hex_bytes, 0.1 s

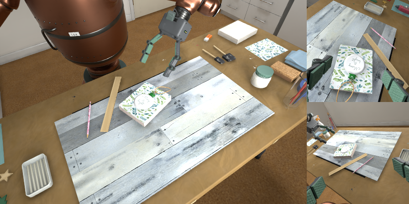R -561 326 483, 86 48 -19, -28 12 -95, 138. L -20 450 546, -50 71 -49, -70 0 71, 109. Camera 626, -4 77 64, 100 6 0

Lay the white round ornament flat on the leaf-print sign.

80080080080080080000080080080080080080034E
